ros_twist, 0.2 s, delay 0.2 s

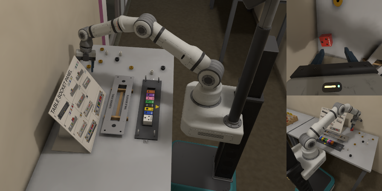R 770 -92 88, 8 19 -98, -93 -34 -14, 68. Base. Camera 179 1176 1145, 14 -72 -68, -98 -20 1

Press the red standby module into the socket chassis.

twist: {linear: {x: 0.037, y: -0.002, z: -0.025}, angular: {x: 0.05, y: -0.02, z: 0.06}}
gripper: {position: 0.068}
cmd_vel: {linear: {x: 0.000, y: 0.000}, angular: {z: 0.00}}
